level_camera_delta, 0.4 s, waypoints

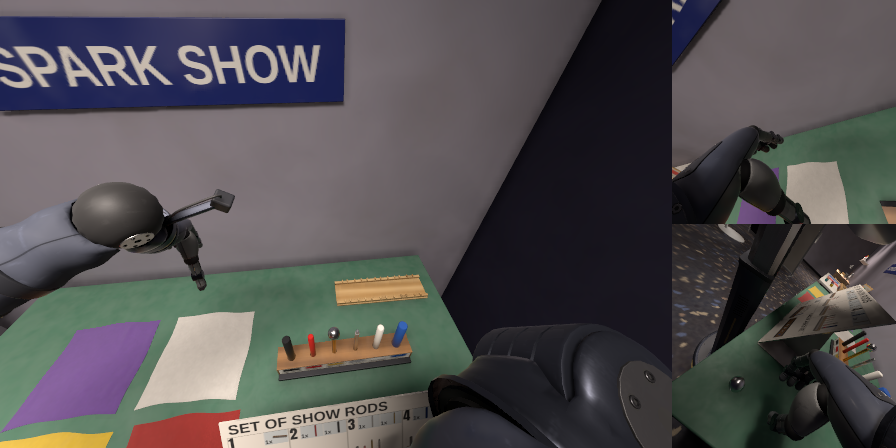R 359 644 80, 0 100 0, -97 0 -24, 45, tips 15 17 124, 21 77 125, 4 77 125, -13 78 122, -28 80 109. L -277 348 294, 0 100 0, 50 0 -86, 96, tips 15 12 123, 21 -106 124, 4 -106 125, -13 -107 122, -28 -104 102. Base. Head -30 40. Camera 1552, 0 64 77, 100 0 0

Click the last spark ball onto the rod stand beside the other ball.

R504537450500500500499t500501500i500501500m500500500r500500500l500500500 L500500500 B500500500
